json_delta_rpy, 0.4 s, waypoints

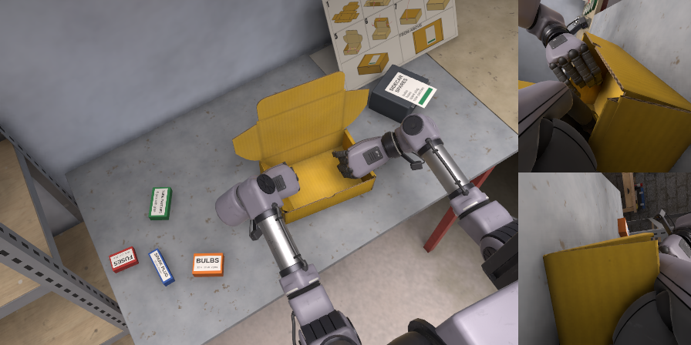R 547 -72 20, 61 32 -73, -33 93 14, 26, tips 14 -12 122, 20 34 109, 5 25 101, -9 17 92, -29 51 107. L 555 93 44, 53 -16 -83, 12 99 -12, 42, tips 16 7 123, 21 -48 122, 5 -50 122, -11 -50 118, -29 -51 107. Base. Camera 65 295 1028, 48 -15 -86, -42 -90 -8

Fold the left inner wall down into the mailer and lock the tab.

{"right": {"position": {"x": -3.8, "y": 3.8, "z": -11.5}, "rotation": {"roll": 1.8, "pitch": -1.3, "yaw": 0.1}, "grip": 0.24, "thumb": {"thumb_x": -0.2, "thumb_y": 3.6, "thumb_z": 0.7}, "index": {"index_x": 0.1, "index_y": -0.1, "index_z": -0.1}, "middle": {"middle_x": 0.0, "middle_y": 0.6, "middle_z": 0.5}, "ring": {"ring_x": 0.0, "ring_y": -4.8, "ring_z": -7.6}, "little": {"little_x": -0.1, "little_y": 0.5, "little_z": 0.5}}, "left": {"position": {"x": 0.0, "y": 5.5, "z": -13.5}, "rotation": {"roll": -4.4, "pitch": -11.0, "yaw": -2.9}, "grip": 0.42, "thumb": {"thumb_x": -0.8, "thumb_y": -0.3, "thumb_z": -0.1}, "index": {"index_x": 0.0, "index_y": 1.6, "index_z": 0.3}, "middle": {"middle_x": 0.0, "middle_y": -0.8, "middle_z": 0.1}, "ring": {"ring_x": 0.2, "ring_y": 0.1, "ring_z": -0.1}, "little": {"little_x": -0.4, "little_y": -0.2, "little_z": 0.6}}}
